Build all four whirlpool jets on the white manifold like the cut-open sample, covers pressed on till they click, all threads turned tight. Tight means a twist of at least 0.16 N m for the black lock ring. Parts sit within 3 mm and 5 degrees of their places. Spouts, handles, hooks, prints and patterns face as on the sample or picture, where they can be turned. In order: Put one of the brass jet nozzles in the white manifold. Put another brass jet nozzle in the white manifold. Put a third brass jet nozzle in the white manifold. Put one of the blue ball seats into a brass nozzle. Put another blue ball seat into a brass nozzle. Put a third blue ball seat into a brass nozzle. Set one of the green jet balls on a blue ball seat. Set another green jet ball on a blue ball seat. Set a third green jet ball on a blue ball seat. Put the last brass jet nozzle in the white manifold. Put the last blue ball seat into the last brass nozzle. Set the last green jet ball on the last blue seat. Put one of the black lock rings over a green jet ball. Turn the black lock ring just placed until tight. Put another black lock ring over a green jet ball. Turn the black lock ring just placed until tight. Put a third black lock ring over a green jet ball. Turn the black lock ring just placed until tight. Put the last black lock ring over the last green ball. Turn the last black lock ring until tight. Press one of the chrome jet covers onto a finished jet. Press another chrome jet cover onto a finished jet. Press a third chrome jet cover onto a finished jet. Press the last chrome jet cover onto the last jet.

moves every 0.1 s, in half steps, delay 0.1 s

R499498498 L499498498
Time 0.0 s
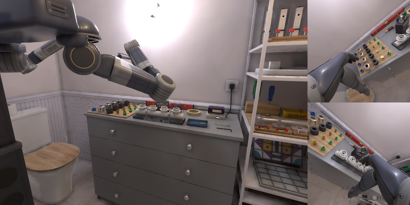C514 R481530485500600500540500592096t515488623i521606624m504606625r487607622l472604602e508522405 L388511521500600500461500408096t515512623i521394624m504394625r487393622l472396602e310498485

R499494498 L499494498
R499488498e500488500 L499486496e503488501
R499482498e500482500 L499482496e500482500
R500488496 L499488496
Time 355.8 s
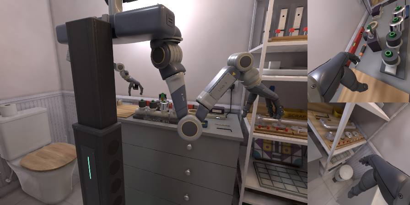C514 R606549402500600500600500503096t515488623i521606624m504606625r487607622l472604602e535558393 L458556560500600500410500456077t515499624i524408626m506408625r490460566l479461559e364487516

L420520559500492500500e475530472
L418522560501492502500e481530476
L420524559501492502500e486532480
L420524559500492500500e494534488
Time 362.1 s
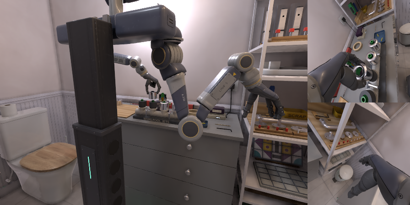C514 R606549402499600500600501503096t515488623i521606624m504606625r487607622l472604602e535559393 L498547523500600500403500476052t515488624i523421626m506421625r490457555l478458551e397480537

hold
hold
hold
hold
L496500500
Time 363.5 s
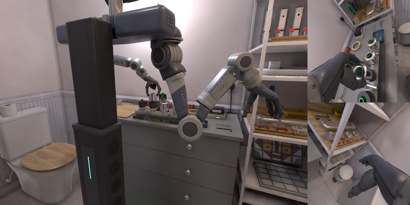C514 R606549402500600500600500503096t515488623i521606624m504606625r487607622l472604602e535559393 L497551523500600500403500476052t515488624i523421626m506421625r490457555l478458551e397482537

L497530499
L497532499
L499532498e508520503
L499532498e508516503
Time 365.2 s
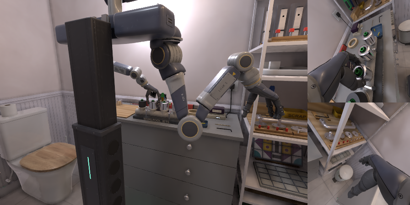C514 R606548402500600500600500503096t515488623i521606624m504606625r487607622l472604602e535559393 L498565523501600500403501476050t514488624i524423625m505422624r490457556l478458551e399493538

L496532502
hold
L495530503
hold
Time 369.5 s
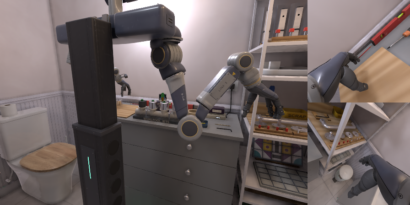C514 R606549402500600500600500503096t515488623i521606624m504606625r487607622l472604602e535559393 L432565597500600500454500411077t515499625i524407626m507408626r490460566l479461559e368491520

L434530574500474500500e519530515
L438534567502474499500e522532518
L447534558503476501500e525532519
L464526540501480502500e523520515
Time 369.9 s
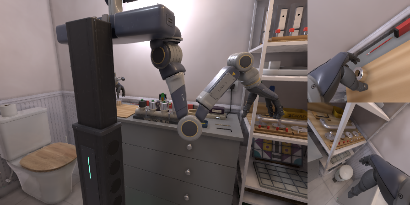C514 R606549402500600500600500503096t515488623i521606624m504606625r487607622l472604602e535559393 L417573613500600500472500404077t515499625i524407626m507408626r490460566l479461559e373498524

L481518521500484500500e517510512
L492508506e510502506
L497502499503496501500
L499498498
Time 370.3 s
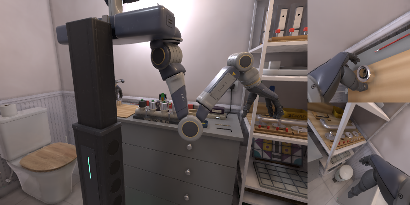C514 R606548402500600500600500503096t515488623i521606624m504606625r487607622l472604602e535558393 L413576618500600500481500402077t515499625i524407626m507408626r490460566l479461559e375499526

L501498497500500500500
hold
hold
hold
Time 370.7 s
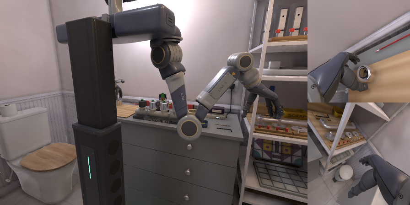C514 R606549402500600500600500503096t515488623i521606624m504606625r487607622l472604602e535558393 L414576618500600500482500402077t515499625i524407626m507408626r490460566l479461559e375499526

hold
hold
L501498497
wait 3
L500510496t500496500i500504500m500504500
L500520496
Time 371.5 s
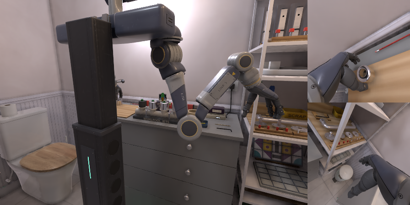C514 R606549402500600500600500503096t515488623i521606624m504606625r487607622l472604602e535558393 L414577618500600500482500402075t515498625i524408626m507408626r490460566l479461559e376499526

L500524496m500505500
L500522496t500497500i500504500m500505500
L499516498t500497500m500505500
L499510498t500496500i500504500m500505500
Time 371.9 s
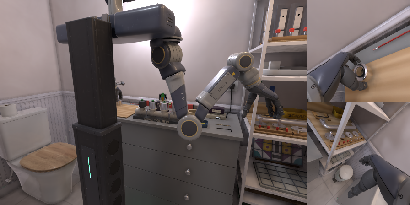C514 R606549402500600500600500503096t515488623i521606624m504606625r487607622l472604602e535558393 L414582618500600500481500402065t516494625i523413626m506415626r490460566l479461559e376502526

Li500504500m500505500
L499500498t499496500i500504500m500506500
Li500504500m500506500
Lt500496500i500504500m500501500
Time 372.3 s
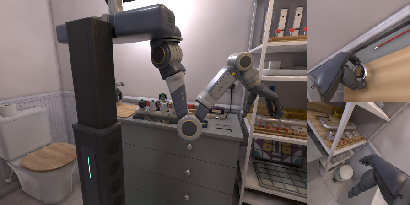C514 R606549402500600500600500503096t515488623i521606624m504606625r487607622l472604602e535558393 L414583618500600500482500402057t515491625i523418626m506421626r490460566l479461559e377503526

Lt500501500i500504500
L501498497500502500500i500505500m500500499
L504488494500506500500t500497500i500501500m500503499
L508478485500510500500t501487499i500504499m500507498r500500498l500499498
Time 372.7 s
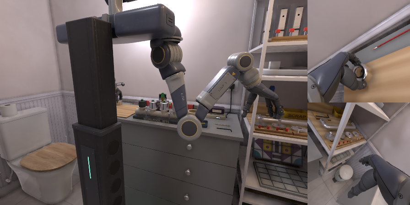C514 R606549402500600500600500503096t515488623i521606624m504606625r487607622l472604602e535558393 L414583617500600500480500402056t515492625i524421626m506421625r490460566l479461559e377503526

L522466469500516500500t501478498i499507499m500510498r500500497l501500497
L537456450500522500500t501477497i499509499m499511498r500500497l501499497e470468481
L549452437500526500500t501477496i499511498m499513497r500500497l501499497e469460480
Re501500502 L555456427500526500500i499512498r500500497e475462481
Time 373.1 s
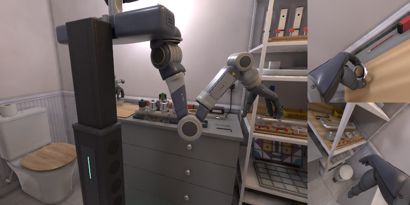C514 R606549402500600500600500503096t515488623i521606624m504606625r487607622l472604602e536559393 L422574608500600500464500407052t515489624i523421625m506422625r490460562l479460556e370497522

L559456425500524500500t501478497m500513497r500500497l500500498e480464483
L558460424500524500500t501477497r500500497l500500498e484468486
Re498500501 L559464423499524498500e487472487
L559464423499524498500i499511499r500499498l500499498e489472488
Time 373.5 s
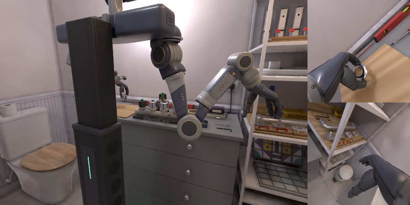C514 R606549402500600500600500503096t515488623i521606624m504606625r487607622l472604602e535558393 L435565591500600501448500415052t515489624i523422625m506422625r490460559l479460553e366489518

L559464423500524500500
L559466421498524501500
L556468420498526501500r500499498l500499499e502476499
L556470420499526498500e505478502
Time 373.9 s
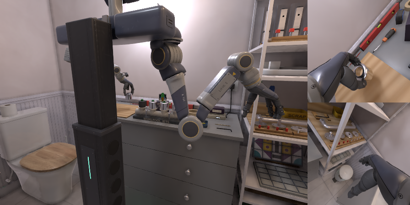C514 R606548402500600500600500503096t515488623i521606624m504606625r487607622l472604602e536559393 L448557574499600500432500426052t515489624i523422626m506422625r490459557l478459552e365483517

L558472419499524498500e504482503
L558472419500524500500t500477497r499498499e508484507
L555472418500524500500e514482511
L555474418497524499500e519484515
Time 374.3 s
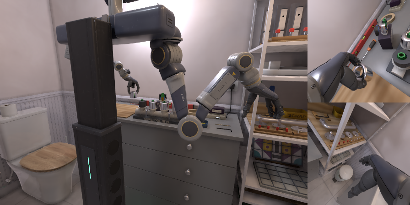C514 R606549402500600500600500503096t515488623i521606624m504606625r487607622l472604602e535559393 L459552558500600501421500438052t515489624i523422626m506422625r490457556l478458551e366480518

L556476416497524499500e523486520
L554480416500524500500e525490523
L548484422500524500500e532494524
L542490432500524500500e530496523
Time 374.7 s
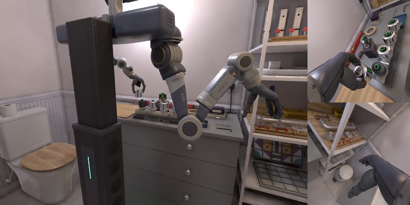C514 R606549402500600500600500503096t515488623i521606624m504606625r487607622l472604602e535559393 L473547538500600500410500456052t515489624i523422626m506422625r490457556l478458551e373476523

L529498452499520498500e522502518
L517504471499516498500
L506504486
L500502496
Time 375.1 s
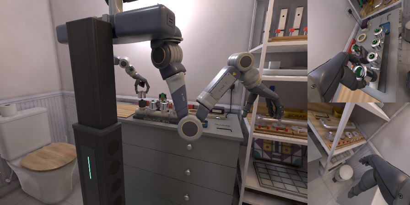C514 R606549402500600500600500503096t515488623i521606624m504606625r487607622l472604602e535558393 L478547531500600500406500467052t515489624i523422626m506422625r490457556l478458551e376477526

hold
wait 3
L497500499
L496500500
hold
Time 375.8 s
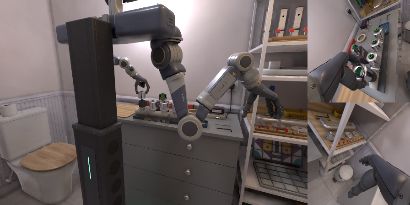C514 R606549402500600500600500503096t515488623i521606624m504606625r487607622l472604602e535558393 L478548531500600500406500467052t515489624i523422626m506422625r490457556l478458551e376477526

hold
hold
L502510499
L502522499
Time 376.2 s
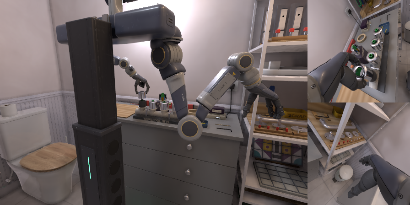C514 R606549402500600500600500503096t515488623i521606624m504606625r487607622l472604602e535558393 L477548531500600500406500467052t515489624i523422626m506422625r490457556l478458551e376477526

L500526500
L500526500
L499530498
L499534498
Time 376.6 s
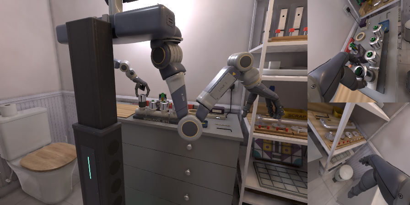C514 R606549402500600500600500503096t515488623i521606624m504606625r487607622l472604602e535558393 L478555531500600500406500467052t515489624i523422626m506422625r490457556l478458551e377483527

L499532498e503520505
L498530496e504516504
L499526498
L499520498
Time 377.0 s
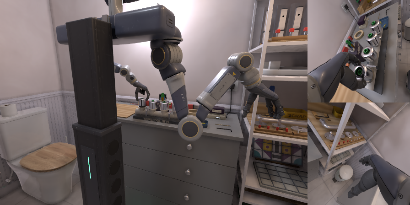C514 R606549402500600500600500503096t515488623i521606624m504606625r487607622l472604602e536559393 L478562531500600500406500467052t515489624i523422626m506422625r490457556l478458551e378488528

L497510499
hold
hold
hold
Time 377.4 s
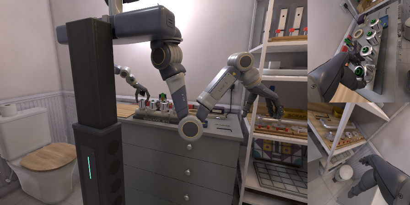C514 R606549402500600500600500503096t515488623i521606624m504606625r487607622l472604602e536559393 L478564531500600500406500467052t514489624i523422626m506422625r490457556l478458551e378489528

L499500498t503462491i499518496m500519494r500501501
L499502498t506445480i498527493m499527490
L499508498t506443478i497528492m499528489
L499512498t506442476i497530491m499530488r500499500
L497518499
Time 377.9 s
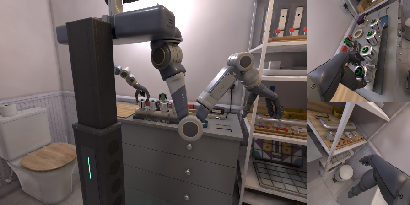C514 R606549402500600500600500503096t515488623i521606624m504606625r487607622l472604602e536559393 L478564531500600500406500467050t514488624i523423625m505423625r490458556l478458551e378489528

L497526499t507443476
L497530499
L497532499
L496532500
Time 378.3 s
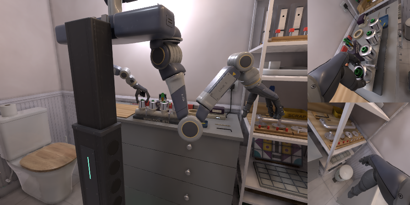C514 R606549402500600500600500503096t515488623i521606624m504606625r487607622l472604602e535559393 L478565531501600501406501467050t513489624i523424625m504425624r490457556l478458551e378491528

hold
Lm501527491r500500499
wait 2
L495518498t507447482i498524494m500524493l500500499
L495508498t506454487i498520496m500520495r500499499
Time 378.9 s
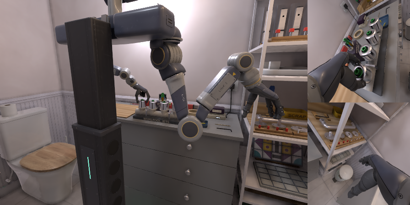C514 R606549402500600500600500503096t515488623i521606624m504606625r487607622l472604602e535559393 L478565531501600501406502467050t513490624i524425624m505425624r490457556l478458551e378491528

L496502497t505462491i498516497m500517496r500499498l500499499
L496496497t504470495i499512498m501513497l500499499
L496494497t503479498i499508499m501509499
L496492497t502484499i499506500m500507500
